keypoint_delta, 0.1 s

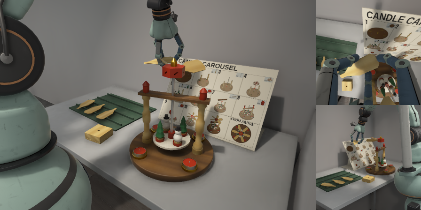R 34 137 740, 14 94 32, 54 20 -82, 48, tips 0 -33 146, 27 15 146, -28 16 146. Base. Camera 399, 0 40 92, 100 -1 0

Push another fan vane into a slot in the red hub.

R532475452518495501495495522t500504499i497499499m503497499 B500500500
